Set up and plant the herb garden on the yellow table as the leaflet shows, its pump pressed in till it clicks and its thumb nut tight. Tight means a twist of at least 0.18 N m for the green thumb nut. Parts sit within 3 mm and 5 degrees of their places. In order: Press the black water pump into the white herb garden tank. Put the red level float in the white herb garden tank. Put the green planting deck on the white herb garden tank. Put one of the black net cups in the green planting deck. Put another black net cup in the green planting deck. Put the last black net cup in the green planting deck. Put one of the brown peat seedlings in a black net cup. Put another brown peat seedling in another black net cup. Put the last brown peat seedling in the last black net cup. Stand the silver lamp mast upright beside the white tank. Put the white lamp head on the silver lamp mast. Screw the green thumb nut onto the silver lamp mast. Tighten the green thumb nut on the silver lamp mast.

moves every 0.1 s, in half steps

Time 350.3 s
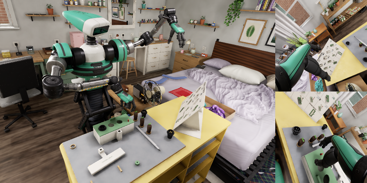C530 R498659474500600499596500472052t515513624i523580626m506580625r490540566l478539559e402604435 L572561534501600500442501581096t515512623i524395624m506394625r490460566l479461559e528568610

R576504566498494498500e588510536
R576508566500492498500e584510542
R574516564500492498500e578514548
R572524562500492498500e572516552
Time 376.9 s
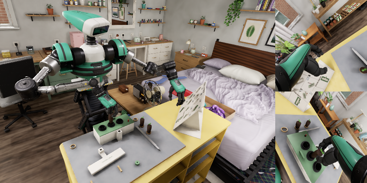C530 R471655449501600498591498458023t515526624i524565626m506565625r490542556l478542551e366610435 L567632459500600500442499582048t515485624i524422625m506421625r490460566l479461560e538617555

hold
R500500502
hold
R498502500500500498500
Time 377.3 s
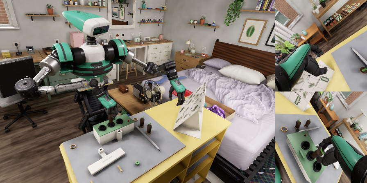C530 R471655449501600498591498458023t515526624i524565626m506565625r490542556l478542551e366610435 L568632459500600500442499582048t515485624i524422625m506421625r490460566l479461560e538617555

R498506500500500494500
R498518502500500492500
R498536502t500512497i499493498r500501499
R498548500
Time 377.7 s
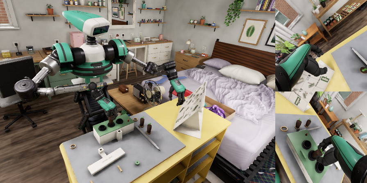C530 R471661449505600498591495458023t515526624i524565626m506565625r490543556l478542551e363612437 L568632459500600500442499582048t515485624i524422625m506421625r490460566l479461560e538617555

R500548500
R500542500
R500532500
R500520502
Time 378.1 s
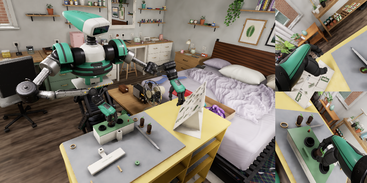C530 R471669449505600498591495458023t515526624i524564625m506565625r490543556l478542551e363616438 L568632459500600500442499582048t515485624i524422625m506421625r490460566l479461560e538617555

hold
R500502500
hold
hold
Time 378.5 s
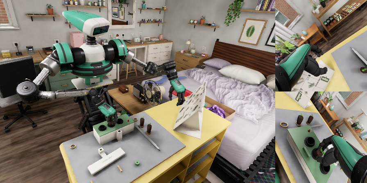C530 R471669449505600498591495458023t514526624i524564625m506565625r490543555l478542551e363616438 L568632459500600500442499582048t515485624i524422625m506421625r490460566l479461560e538617555

Rt501506499i499497499m500497499 L482514506500504500500t500498500i500501500m500501500
Rt501500500i500500501m500499500 L460528512500512500500t501493499i500504499m500504499r500499499l500500499
R498500500t500499500i500501500m500501500 L442542518498518500500t500498500i500501500m500501500r500499500l501500500
R498496500t500498500i500502500m500502500 L432550522498522500500t500493499i500504499m500504499r500500499l500500499
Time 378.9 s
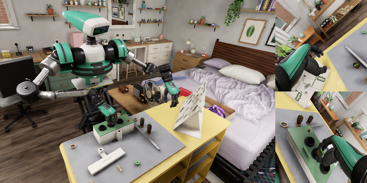C530 R471669449505600498591495458026t515525624i524566626m506566625r490543555l478542551e363616438 L558639461500600500450500587042t515481624i524424625m506424625r490459566l479461559e537620560

R500476502t500498500i500502499m500503500 L426554526500522500500t500502501i500500501m500500501r500500501l500500501
R500450500t500498500i500503500m500503500 L424554526500522502500
R500424500t500494500i500508500m500508500r500499504l500499503e502466486 L424556524500524502500
R500404498t500496500r500499503 L424558524500524500500
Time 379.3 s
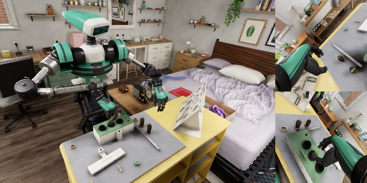C530 R471657449505600498591494458035t515521624i524571626m506572625r490542557l478541552e363612437 L542651467500600499466501594043t515482625i524424626m506424626r490460566l478461560e535625570

R496394494500500502500t500497500r500498507l501498506 L424558524500524500500
R492396484r500499504 L428560524500524502500
R482410458500500502500l500500503 L432562522500522502500
R470430432502500504500r500500502l500500502 L438564520500522500500
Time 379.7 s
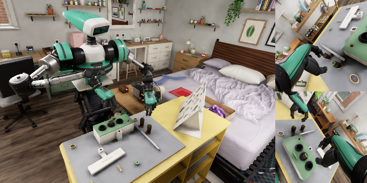C530 R468636443504600498591495458040t514519624i524575626m506575625r490541562l478540557e362604434 L526664472500600499483501599043t515483625i524424626m506424626r490460567l478461560e532629578

R462454412r500500502l500500502 L454556514500518500500
R458472404 L472544508500512500500
R456486400500500502500r500500502 L488524502500506500500
R456494398l500500501 L498508500
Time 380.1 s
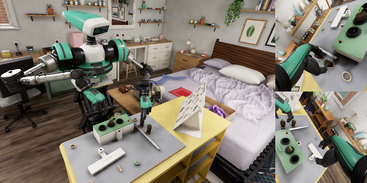C530 R460631425503600498591497458040t514519624i524575626m506575625r490541564l478539559e352598437 L521672473500600499491501600043t515483625i524424626m506424626r490460567l478461560e530631581

R456498398e472484512
R456500400500500502500r500499501
R456500400
R456500404
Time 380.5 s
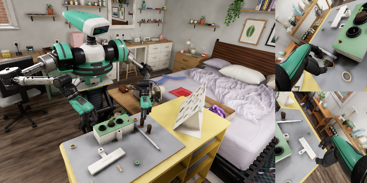C530 R449630400502600499591498459040t514519624i524575626m506575625r490540566l478539559e348596439 L521672473500600499491501600043t515483625i524424626m506424626r490460567l478461560e530631581

R464500420
R474500442500500502500
R486500470
R496498490
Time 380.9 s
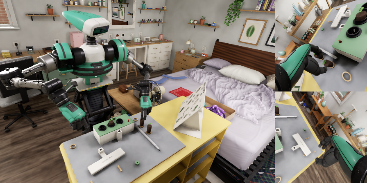C530 R444630389501600499591499459040t514519624i524575626m506575625r490540566l478539559e348597439 L521672473500600499491501600043t515483625i524424626m506424626r490460567l478461560e530631581

hold
hold
L500514502
L500530502t500496500i500505500m500504500
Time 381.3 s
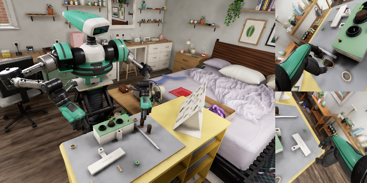C530 R444630389501600499591499459040t514519624i524575626m506575625r490540566l478539559e348597439 L521674473500600499491501600043t515483625i524424626m506424626r490460567l478461560e530631581

L500536502t500494500i500507500m500506500
L500532502i500507500
L500520500500500500500t500495500i500507500m500506500
L500508500t500495500i500507500m500506500
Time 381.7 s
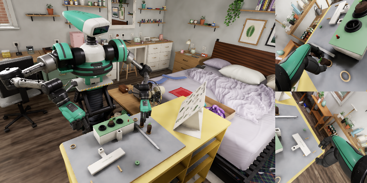C530 R444630389501600499591499459040t514519624i524575626m506575625r490540566l478539559e348597439 L521680473500600500491500600031t515477625i524432626m506430626r490460567l478461560e528633582

Lt500495500i500507500m500506500
L500500500t500495499i500507499m500506499
L500502500t500497499i500503499m500502499
Lt500492498i499504498m500503498r500500499l501500499
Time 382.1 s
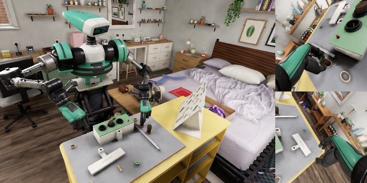C530 R444630389501600499591499459040t514519624i524575626m506575625r490540566l478539559e348597439 L521680473500600499491501600025t515476625i524437626m506435626r490460566l478461560e528633582

Lt501486497i499506498m500504498r500500497l501500497
Lt501484496i498507498m500506498
Lr500500497
Li498508498r500500497l501500497
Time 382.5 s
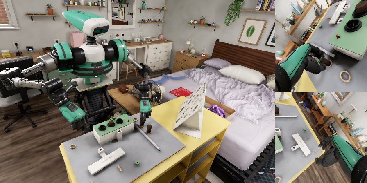C530 R444630389501600499591499459040t514519624i524575626m506575625r490540566l478539559e348597439 L521680473500600500491501600023t515474624i524436626m507435625r490460563l479461557e528633582

L500496500t501487497
L500474500r500500497
L500444500r500500497l500500498
L500416500
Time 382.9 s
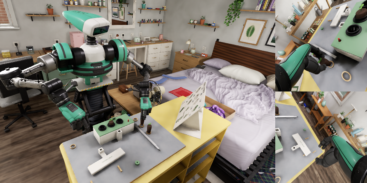C530 R444630389501600499591499459040t514519624i524575626m506575625r490540566l478539559e348597439 L521672473500600499491501600023t515474624i524436626m507435625r491460560l479461554e529631582

L498400500r499500497l500500498
L492394496e524472476
L478398490
L452416476r500499499l500499499
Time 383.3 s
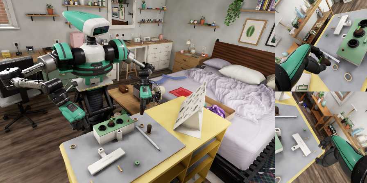C530 R444630389501600499591499459040t514519624i524575626m506575625r490540566l478539559e348597439 L519653472500600499491501600023t515474624i524436626m507435625r490460558l479461553e534626577

L428436464
L412456458
L406472454r500499499l500499499
L402486452
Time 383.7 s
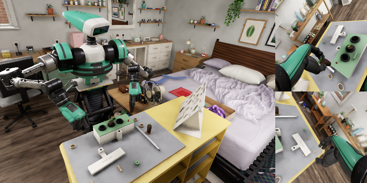C530 R444630389501600499591499459040t514519624i524575626m506575625r490540566l478539559e348597439 L499642462500600500491500600023t515474624i524436626m507435625r490459557l478459551e531630558

L402494452
L402498452r500498499
L400500454
L400508454
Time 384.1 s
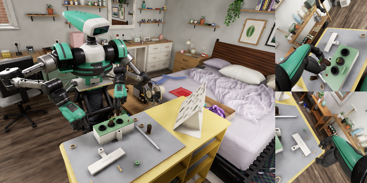C530 R444630389501600499591499459040t514519624i524575626m506575625r490540566l478539559e348597439 L477642452500600500491500600023t515474624i524436626m507435625r490457556l478459551e522633539

L404516454498500498500
L408530456
L418544462
L446552474
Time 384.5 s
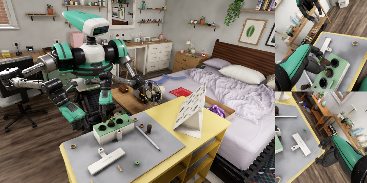C530 R444630389501600499591499459040t514519624i524575626m506575625r490540566l478539559e348597439 L459650442501600500491500600023t515474624i524436626m507435625r490457556l478459551e510635526

L474550488
L492532498
Le504498504
L500502502
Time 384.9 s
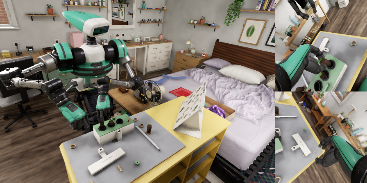C530 R444630389501600499591499459040t514519624i524575626m506575625r490540566l478539559e348597439 L457656442501600500491501600023t515474624i524436626m507435625r490457556l478459551e508636526

hold
hold
hold
L500504500498500496500
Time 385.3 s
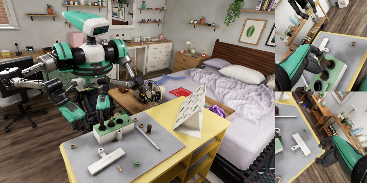C530 R444630389501600499591499459040t514519624i524575626m506575625r490540566l478539559e348597439 L457656442501600499491501600023t515474624i524436626m507435625r490457556l478459551e508636526

L500512500498500494500
L500528500498500496500
L500544500
L500550500
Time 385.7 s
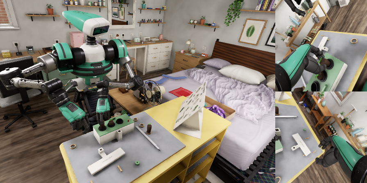C530 R444630389501600499591499459040t514519624i524575626m506575625r490540566l478539559e348597439 L457663441504600498491502600023t515474624i524436626m507435625r490457556l478459551e508638528

L502546500
L502536502
L502526500
L500514500
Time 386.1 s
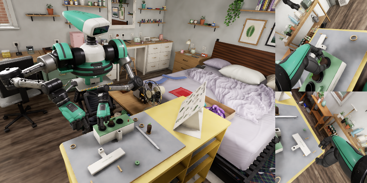C530 R444630389501600499591499459040t514519624i524575626m506575625r490540566l478539559e348597439 L457670441504600498491502600023t515474624i524436626m507435625r490457556l478459551e507640530

hold
hold
Lt501493499i500504499m500503499
Lt499500500i500501500m500501500
Lt500501500i500499500m500499500
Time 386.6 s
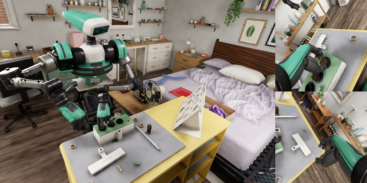C530 R444630389501600499591499459040t514519624i524575626m506575625r490540566l478539559e348597439 L457670441504600498491502600024t515475625i524436626m507435626r490457556l478459551e507640531

Lt500501500i499498500m500498500
Lt500502500i500497500m500497500
Lt500502500i500497500m500497500
Lt500508500i500490500m500492500r500502504l500500502
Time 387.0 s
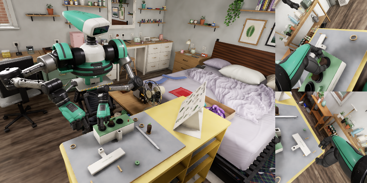C530 R444630389501600499591499459040t514519624i524575626m506575625r490540566l478539559e348597439 L457671441504600498491502600029t515477625i524433626m507432626r490457556l478459551e507640531

Lt500505500r500501504l500501503
Lr500502507l501502506
hold
Li500500499r499500504l500500503
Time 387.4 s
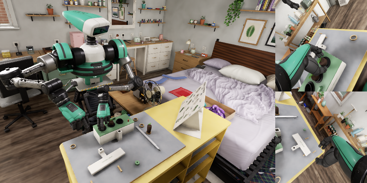C530 R444630389501600499591499459040t514519624i524575626m506575625r490540566l478539559e348597439 L457670441504600498491502600042t515482625i524425626m507425626r490459561l479460555e507640531

Lr500500502l500500502
L498498500r500500502l500500502
Lt500499500
L500486500
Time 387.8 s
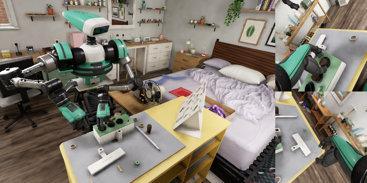C530 R444630389501600499591499459040t514519624i524575626m506575625r490540566l478539559e348597439 L457670441504600498491502600042t515482625i524425625m507425626r490459565l479461559e507640530

L502464502r500501501l500500501
L500438502
L500414500e504470468
L504400500e506464462
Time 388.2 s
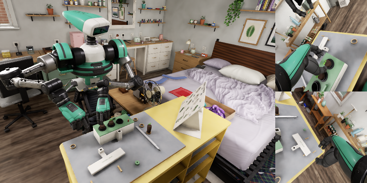C530 R444630389501600499591499459040t514519624i524575626m506575625r490540566l478539559e348597439 L457658442504600498491502600041t515481625i524425625m507425626r490460566l478461560e508637527

L510394500e508458464
L530404504e534442474
L562420510502500502500e566428496
R512504510t501498500i500502500m500501500 L588444514e570446524
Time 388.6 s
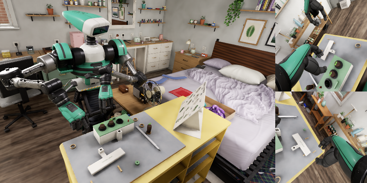C530 R444630389501600499591499459040t514519624i524575626m506575625r490540566l478539559e348597439 L461639442504600498491503600041t515481625i524425625m507425626r490460566l478461560e516625522

R534510524 L602462514e558472542
R556520540 L606478516
R574528554t500499500 L608488516502498502500
R582530560e548514482 L608494516
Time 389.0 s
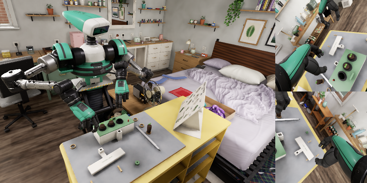C530 R455634397501600499591499459043t515517624i524576626m506576625r490540566l478539559e354599436 L486632446503600499490502600041t515481625i524425625m507425626r490460566l478461560e527621533

R584532562e554512482 L608498516
R584530562 L608498516
R584530562 L608498516
R582532562 L608500516502500502500
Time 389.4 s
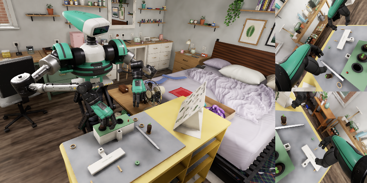C530 R473641411500600499591499459044t515517624i524576626m506576625r490540566l478539559e367603433 L510631450502600499490501600041t515481625i524425625m507425626r490460566l478461560e534619546

R582530562498502498500 L608500516
R584532560 L608500516
R584532560 L608498516
R584532562e580516506 L608498518
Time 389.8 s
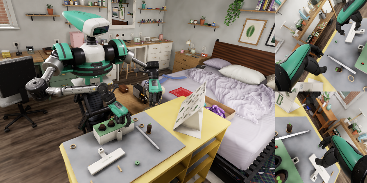C530 R492649424501600499591499458044t515517624i524576626m506576625r490540566l478539559e384608433 L533631453501600500490500600041t515481625i524425625m507425626r490460566l478461560e538617554

R584530562 L606498516
R582530560 L606500516500498500500
R582532562 L606500516502498502500
R582534562498500498500 L594500514
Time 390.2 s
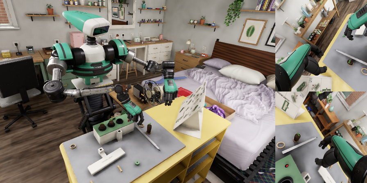C530 R508655436501600499591499458044t515517624i524576626m506576625r490540566l478539559e403612437 L554631456500600500490500599041t515481625i524425625m507425626r490460566l478461560e540614557

R582534560e582512538 L574498512
R580538558e580508542 L548498508
R578540556 L520498504
R566544548 L502500500
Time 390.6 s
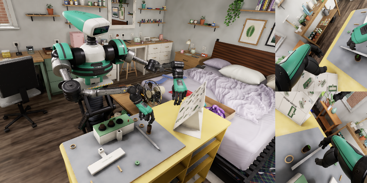C530 R528664451500600499591499458044t515517624i524576626m506576625r490540566l478539559e420615447 L568631459500600500489500599041t515481625i524425625m507425626r490460566l478461560e540612556

R546542534
R524534518
R508516504
hold
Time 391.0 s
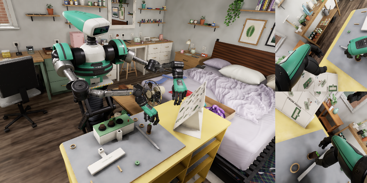C530 R534671456501600499591499458044t515517624i524576626m506576625r490540566l478539559e427617453 L568631459500600500489500599041t515481625i524425625m507425626r490460566l478461560e540612556

hold
hold
R498516502
R496530502502498500500t500503500i500497500m500497500
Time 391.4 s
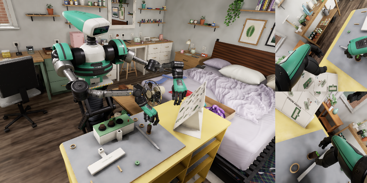C530 R534672456501600499591499458044t515517624i524576626m506576625r490540566l478539559e427618453 L568631459500600500489500599041t515481625i524425625m507425626r490460566l478461560e540612556

R496538502t500505500i500494500m500495500
R498534500
R500522500t500504500i500494500m500495500
R500508500t500504500i500494500m500495500
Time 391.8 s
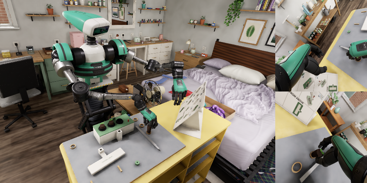C530 R534679456501600500591499458034t515521624i524571626m506571625r490540566l478539559e427621455 L568631459500600500489500599041t515481625i524425625m507425626r490460566l478461560e540612556

R500502500i500494500m500495500
Rt500504500i500494500m500495500
R500500500t500504500i500494500m500495500
Rt500499500i500499500m500495500
